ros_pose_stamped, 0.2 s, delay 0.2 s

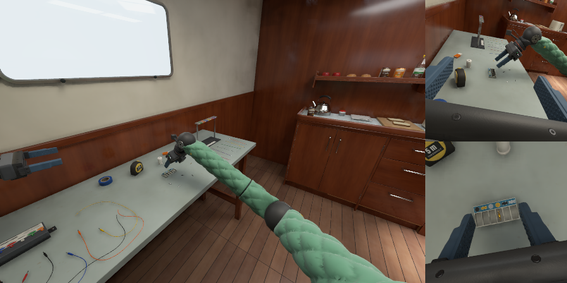R 966 81 915, 44 43 -79, 70 -71 0, 60. L 752 453 1108, 59 -80 -7, -80 -59 0, 110. Camera 154 -10 1394, 90 -16 -40, -17 -99 1
right_pose: {position: {x: 0.9663, y: 0.0807, z: 0.9154}, orientation: {x: -0.875, y: -0.359, z: -0.300, w: 0.124}}
right_gripper: {position: 0.0602}
left_pose: {position: {x: 0.7522, y: 0.4529, z: 1.1083}, orientation: {x: 0.652, y: -0.330, z: 0.610, w: 0.306}}
left_gripper: {position: 0.1100}

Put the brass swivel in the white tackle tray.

right_pose: {position: {x: 0.9480, y: 0.0630, z: 0.9503}, orientation: {x: -0.876, y: -0.359, z: -0.299, w: 0.123}}
right_gripper: {position: 0.0704}
left_pose: {position: {x: 0.7517, y: 0.4531, z: 1.1085}, orientation: {x: 0.653, y: -0.330, z: 0.609, w: 0.306}}
